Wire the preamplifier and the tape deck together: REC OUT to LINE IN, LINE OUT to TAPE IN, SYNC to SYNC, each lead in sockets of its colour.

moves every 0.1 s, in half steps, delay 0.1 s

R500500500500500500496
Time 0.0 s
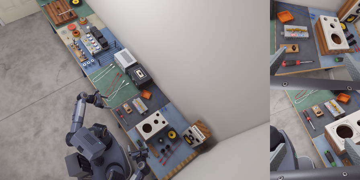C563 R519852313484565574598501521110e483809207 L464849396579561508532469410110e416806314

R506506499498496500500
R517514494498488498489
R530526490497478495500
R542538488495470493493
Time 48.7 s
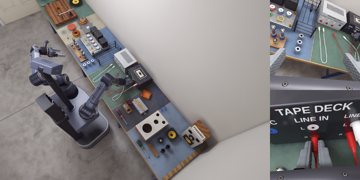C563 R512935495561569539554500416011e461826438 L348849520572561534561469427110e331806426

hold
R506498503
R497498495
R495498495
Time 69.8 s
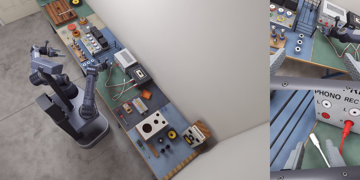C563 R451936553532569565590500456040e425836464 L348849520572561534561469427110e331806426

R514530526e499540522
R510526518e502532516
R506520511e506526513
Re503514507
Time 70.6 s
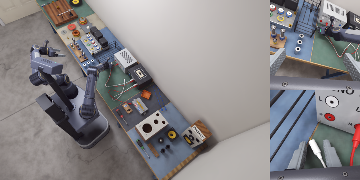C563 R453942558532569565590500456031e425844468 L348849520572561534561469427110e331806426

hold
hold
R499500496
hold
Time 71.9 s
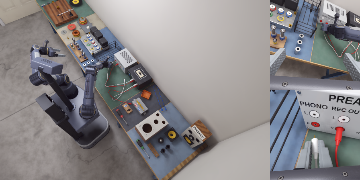C563 R458930552549568554574500432012e423836463 L348849520572561534561469427110e331806426

R525468467500536500500
R528482476500526500500
R528494486500516500500
R519500493500508500500
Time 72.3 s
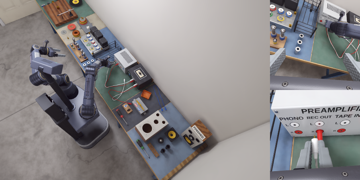C563 R463926547559569543559500419012e424835463 L348849520572561534561469427110e331806426

hold
hold
hold
R506498503
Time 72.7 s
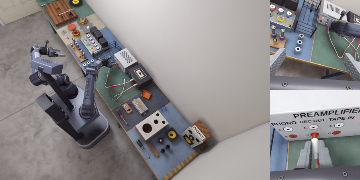C563 R465926547560569542558500418012e424835463 L348849520572561534561469427110e331806426

R511496508
R511496508
R511498506
R508498503
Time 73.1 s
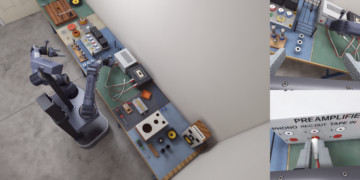C563 R467926549560569542558500418012e426837463 L348849520572561534561469427110e331806426

R506498503
R508498503
R510498503
R513498506
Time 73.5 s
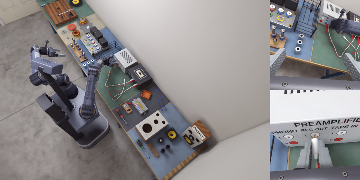C563 R469926550560569542558500418012e427838464 L348849520572561534561469427110e331806426

R517498509
R519498511
R522496513502500498500
R519496511
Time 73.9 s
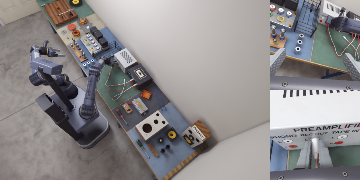C563 R470926551559570541557499418012e430839464 L348849520572561534561469427110e331806426

R515496508
R506496503
R497498495
R495498495
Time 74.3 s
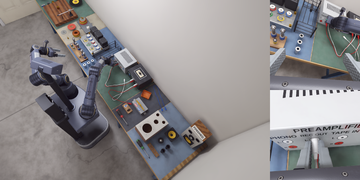C563 R470926551560569542558500418012e429839464 L348849520572561534561469427110e331806426

hold
hold
R497498495500500500513
hold
hold
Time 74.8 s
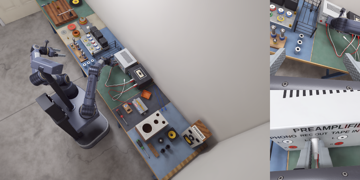C563 R470926551560568542558500418025e428839464 L348849520572561534561469427110e331806426

hold
R499494496 L503500494500500500497
R491480491 L518508485502504500500
R483460481500502500500 L538518473504508503491
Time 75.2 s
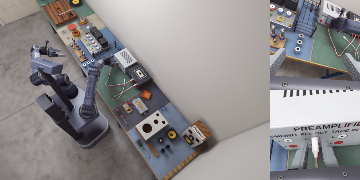C563 R469924550560568542557500418025e428837463 L350850519572561534560469426110e331807425

R482444459500506502500 L561526459504514503500
R489436436500510502500 L577534447504516503491
R510446417500512500500e490432448 L584538442506518503500
R532460406500512500503e496440447 L586540442506518503494
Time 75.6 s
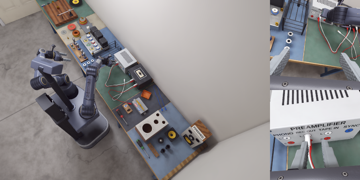C563 R467912538562569538552500415025e426824454 L365858510574561527552473419094e333812417

R547470402500512500500 L586542442506518503500e479534463
R553476401500512500500 L586542442506518503494e446538472
R551478402500512502500 L586540442506520503500e446530484
R551478402500512502500 L585540444506520503493e466516497
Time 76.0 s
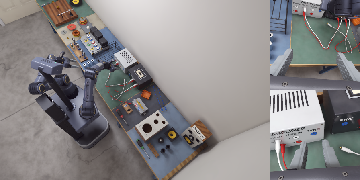C563 R480906514565569532544501410028e428813441 L387869496576563518539479410076e325819410

R553478405498512500500 L585540446506518503500e479502507
R553478403498514500500 L587540444506518503494
R553478403500514500500 L586540442506518503500
R553478401500512500503 L586542442506520503494
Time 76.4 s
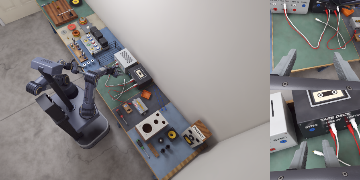C563 R491901493568569526535501406028e432806428 L406878484575565511527484405064e321817414

R550478406500512500500 L585540444504520503500
R550478406500512500500 L585540444504518503493e523436590
R548480410498512502500 L581538447506518501500e543440591
R545480414498512502500 L574534448504518501500e570456557
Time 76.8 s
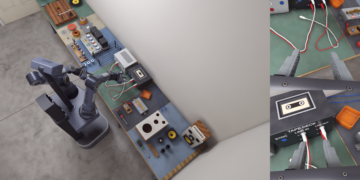C563 R502897473569570519527501404031e436801414 L424887472575567503514488402056e326805432

R529486442 L552522463502512500500e561476527
R512494475 Le520484531
R498498498 Le492486543
R499496496500502498500 L505498497498502498494e499488536
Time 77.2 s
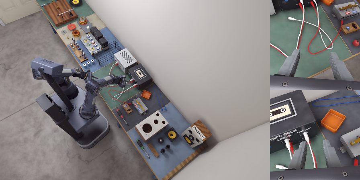C563 R505896468569570518525500403031e437800408 L429890469575567500510489401056e333800439

R518490462500506500500 L536514477502508500500e552498488
R537484429500510500500 L563528459504512503500
R531488440 L549526467504510503500e575504475
L516510486e522490528
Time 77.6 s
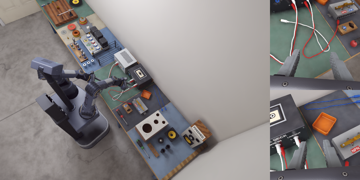C563 R511894457570570515520501402031e438799401 L438894463573568497504491400056e347801435

R498496502 Le494482552
Le492484553
R504496488500502500500 L509504491500502500494e510492530
R525488451500506500500 L543520470502510502500e558512474
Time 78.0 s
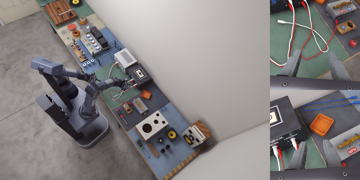C563 R512893455570570514519500402031e438799400 L440895462574568495502491400044e346798444

R545480416500510500500 L574534452506516503494e598526442
R552478399500512502500 L586544442507518505500e607528461
R549478404500512502503 L581544445505518505494e597526488
R548476406500512500500 L578544449504520503500e593532488
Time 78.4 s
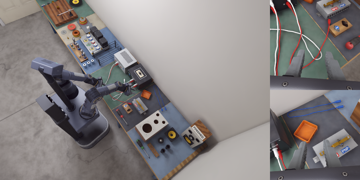C563 R522889437570571509512500401031e439799387 L457904452570570490491495401032e368804436

R546476406500512500500 L578548451504520503500e590548469
R546476406500512500500 L576558453504518503500e586568442
R543478413500512500500 L569568460506518503500e580590423
R532482432500510500500 L562578467506520503500e579596433
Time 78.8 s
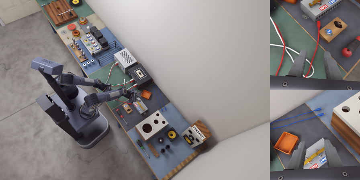C563 R533884417571571503503501400034e438800378 L474917442566573483477498403032e387818425

R521486455 L551580473504518503500
R509492481498502498500 L535562485504514501500
L522542491502510500500
L509516495
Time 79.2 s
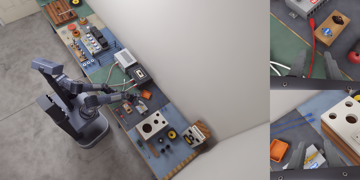C563 R536883411571570501501500400034e437800377 L482931438563574478467500406032e399832420

L500502498
hold
hold
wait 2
R496498501
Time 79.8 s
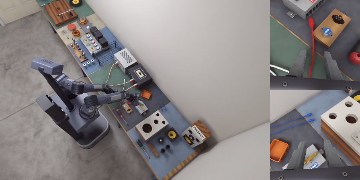C563 R536883411571570501501500400034e437800377 L483931438563574477466500406032e400832420

R493498503 L496496501
hold
hold
L498498500
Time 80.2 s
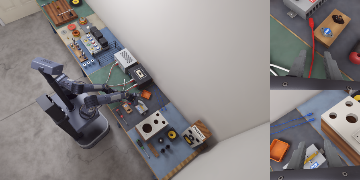C563 R536883411571570501501500400034e437800377 L483931438563574477466500406032e399832420

L498498500502500500492
L504512499
L513530496500500498488
R498498500 L517538496
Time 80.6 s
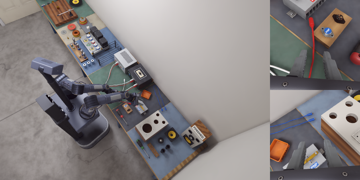C563 R536883411571570501501500400034e437800377 L484934437563574478466501406020e401835419

L517538496
L510532498
L506526499
L502514498500502500500
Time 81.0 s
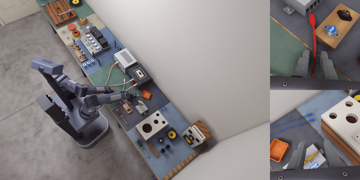C563 R536883411571570501501500400034e437800377 L487942437563574478466501406020e405842418

L500504500
hold
L498498502500498500480
hold
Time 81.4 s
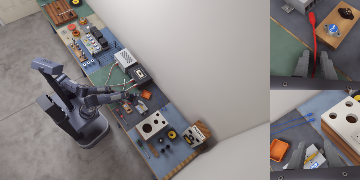C563 R536883411571570501501500400034e437800377 L488943437563574478466500406020e406843419

L496498499
hold
hold
hold
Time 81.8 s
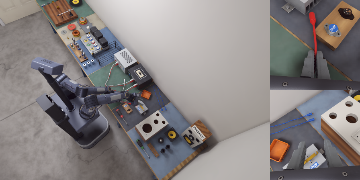C563 R536883411571570501501500400034e437800377 L488943437563574478466500406003e406843418

L493482505
L486468512500502500500
L470468526
L454476536
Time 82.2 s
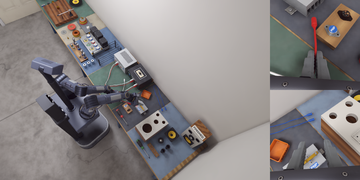C563 R536883411571570501501500400034e437800377 L484938440563575477466500406003e404838420

L444486536
L441498532
L444508526
L450512523
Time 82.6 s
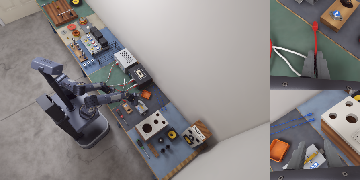C563 R536883411571570501501500400034e437800377 L472937447563574477466500406003e402836419

L459516518
L466516513
L481510507
L491502503500500500517
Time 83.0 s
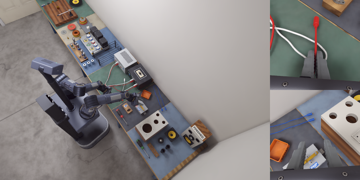C563 R536883411571570501501500400034e437800377 L466940450563574477466500406003e402838418

L496500499
hold
hold
hold
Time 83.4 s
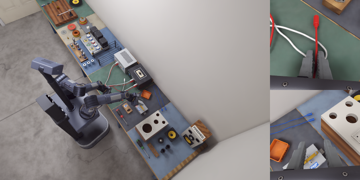C563 R536883411571570501501500400034e437800377 L466940450563575477466500406020e402838418

hold
L498496500500500498505
L502484498
L509470495500500500506
